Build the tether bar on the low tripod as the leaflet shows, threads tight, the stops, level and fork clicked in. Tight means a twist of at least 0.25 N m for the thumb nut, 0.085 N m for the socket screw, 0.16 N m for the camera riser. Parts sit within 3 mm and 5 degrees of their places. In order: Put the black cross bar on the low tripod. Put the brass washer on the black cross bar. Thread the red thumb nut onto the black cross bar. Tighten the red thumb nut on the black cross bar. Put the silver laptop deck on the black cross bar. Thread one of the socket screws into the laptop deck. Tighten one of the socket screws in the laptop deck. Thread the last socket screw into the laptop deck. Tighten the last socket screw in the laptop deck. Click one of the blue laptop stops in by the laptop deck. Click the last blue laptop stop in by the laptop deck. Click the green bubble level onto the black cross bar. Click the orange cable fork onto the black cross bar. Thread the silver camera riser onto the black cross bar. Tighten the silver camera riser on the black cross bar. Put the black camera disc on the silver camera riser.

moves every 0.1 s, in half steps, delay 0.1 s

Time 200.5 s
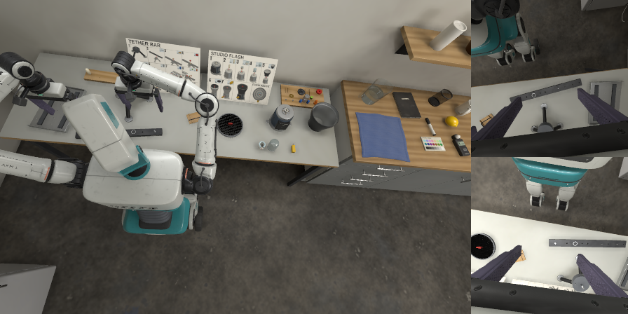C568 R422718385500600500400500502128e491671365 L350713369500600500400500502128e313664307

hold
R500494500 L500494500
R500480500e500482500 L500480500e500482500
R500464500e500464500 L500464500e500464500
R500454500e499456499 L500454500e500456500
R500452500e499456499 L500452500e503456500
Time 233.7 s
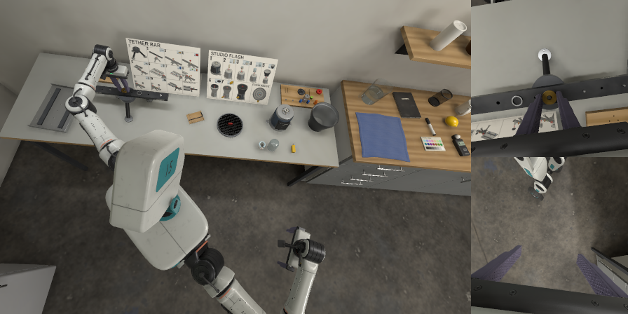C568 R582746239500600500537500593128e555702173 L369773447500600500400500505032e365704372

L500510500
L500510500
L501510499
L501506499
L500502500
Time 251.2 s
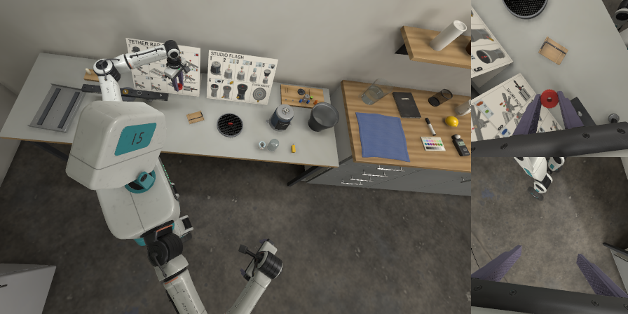C568 R550746236500600500557500582128e512702180 L440762454500600500456500410038e372703416

R499500501 L497500500 B512501571
B512501575
B512501577
B512501577
L500500500500498500500 B513501577
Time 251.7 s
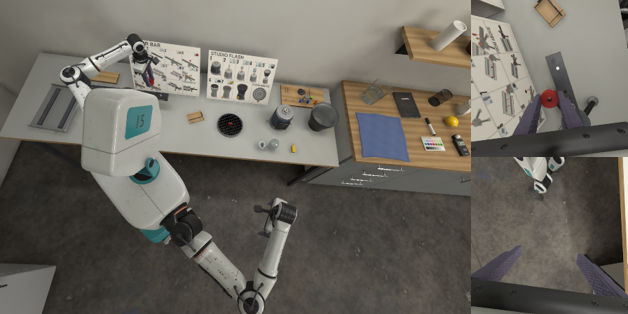C568 R563747273500600500534500594128e539701206 L402762456500600500479500402038e348703404

B512501574
B511500570
B510500565
B510501559
B508501550
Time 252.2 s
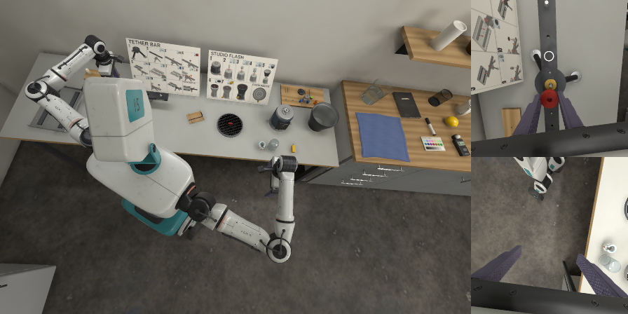C568 R567746319500600500505500600128e565701251 L359762446500600500510500401038e321703378

B507500541
L501500499 B505500532
R503500497 B503500523
L501500501 B502500512
R500500497 L501498501500502500500
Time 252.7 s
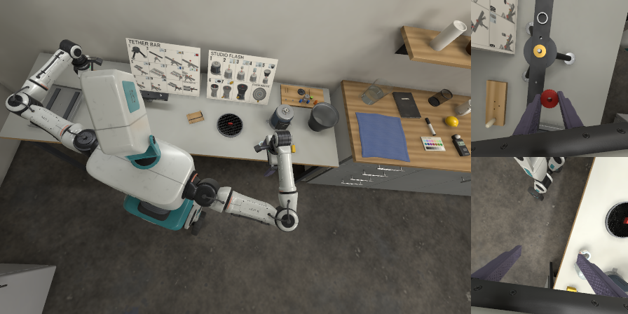C568 R564747338500600500492500600128e570702267 L342763438500600500523500403038e314703368

hold
hold
L500500500
hold
hold
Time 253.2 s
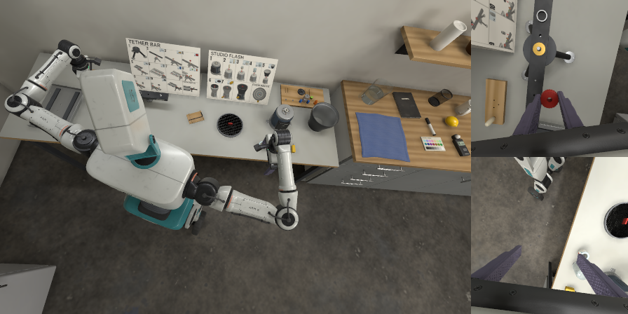C568 R564746339500600500492500600128e570702267 L342763438500600500523500403038e314703368

L519504507500494500500
L543508515500488500500
L567512524500484500500
L582514529500480500500
L586516531500478500500
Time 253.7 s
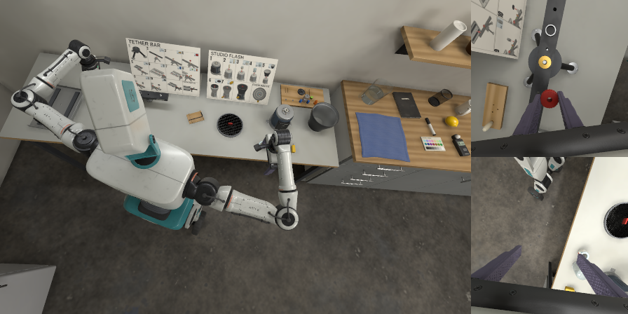C568 R564747339500600500492500600128e570702267 L353765442500600500532500405038e317704374

L582516529500480500500
L561516521501484499500
L539514514501490499500
L517508507
L504502502
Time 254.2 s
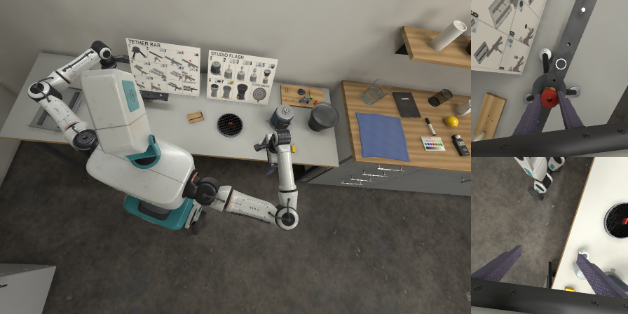C568 R564747339500600500492500600128e570702267 L370769447500600500546500411038e326706386

hold
hold
hold
L500504500
L500508500
L500512500
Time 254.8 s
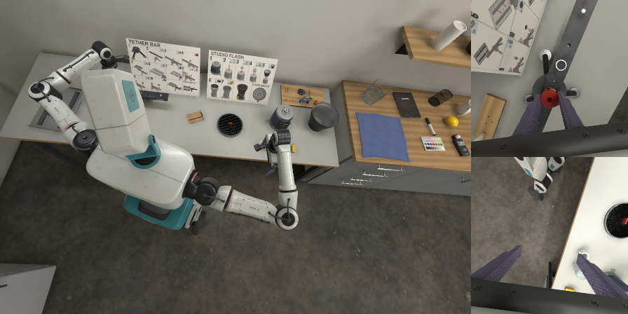C568 R564747339500600500492500600128e570702267 L370769447500600500546500411038e326706386

L500512500
L500512500
L500508500
hold
hold
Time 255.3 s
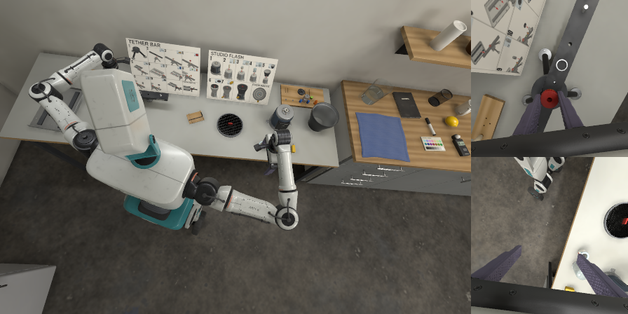C568 R564747339500600500492500600128e570702267 L370772447500600500546500411038e326707386

L500502500500544500500
L500502500500588500500e499496499
L500502500500604500500
L500502500500606500500
L500502500500606500500
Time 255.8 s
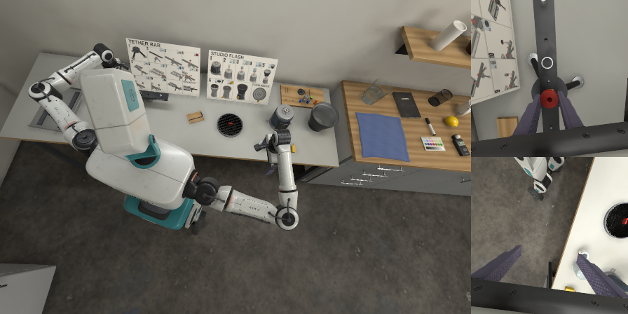C568 R564747339500600500492500600128e570701267 L370772447500600500484500401038e326706386

L500502500500606500500
L500502500500606500500e499494501
L500502500500604500500
L500502500500604500500
L500502500499606501500
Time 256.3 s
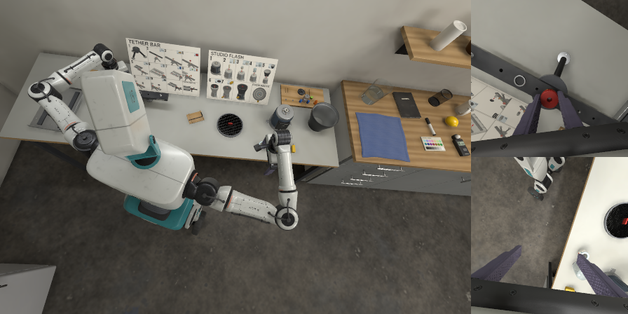C568 R564747339500600500492500600128e570702268 L370772447500600500408500461038e326706386

L500502500499606501500
L500502500500606500500
L500502500500606500500
L500502500499606501500e501494501
L500502500499606501500
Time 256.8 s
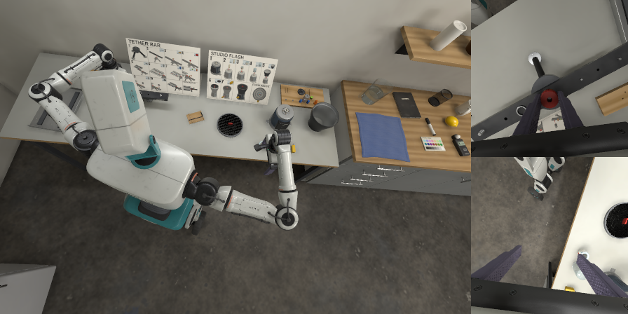C568 R564747339500600500492500600128e570702268 L370772447500600500413500549038e326707386

L500502500500606500500
L500502500500606500500
L500502500499604501500
L500502500499604501500
L500502500500606500500e500492503
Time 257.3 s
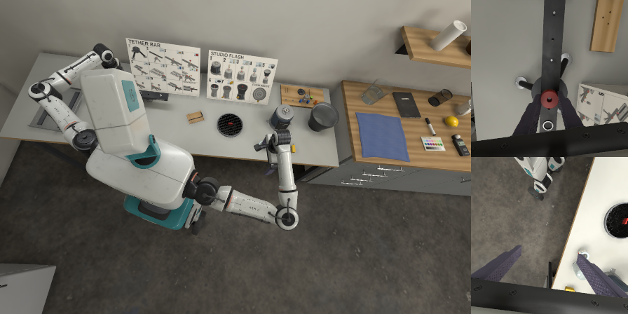C568 R564747339500600500492500600128e570702267 L370772447500600500494500600038e326706386

L500502500500606500500
L500502500499606501500
L500502500500606500500
L500502500500606500500
L500502500499606501500
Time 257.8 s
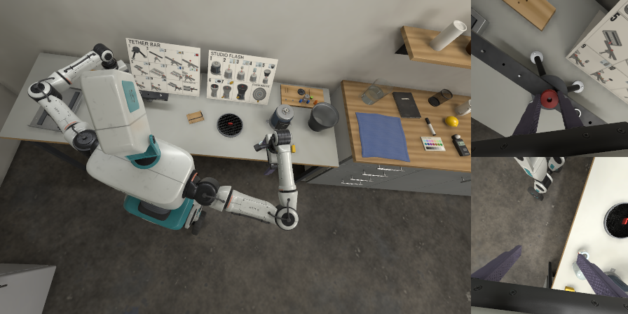C568 R564746339500600500492500600128e570702267 L370772447500600500587500549038e326706386

L500502500500606500500
L500502500500606500500
L500502500499598501511e500496500
L500502500500560500500
L500502500500520500500
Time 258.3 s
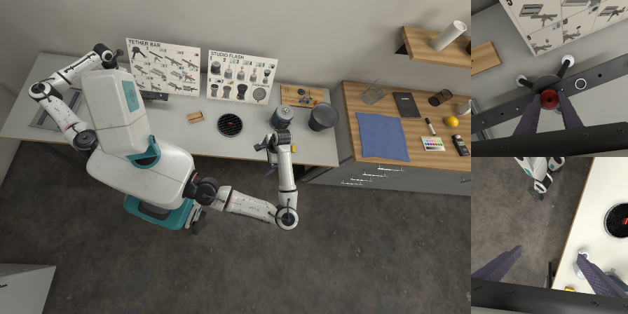C568 R564746339500600500492500600128e570702267 L370772447500600500591500459038e326706386

hold
L500498500501492501500
L500498500501454501500
L500500500500414500500
L500500500500396500500
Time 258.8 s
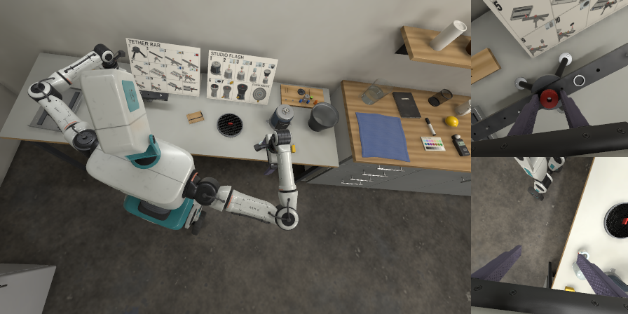C568 R564747339500600500492500600128e570702267 L370772447499600500595501469049e326706386

L499500501500392500500e499498499
L500500500500392500500
L500500500500392500500
L500500500500394500500
L500500500501394501500e499498499
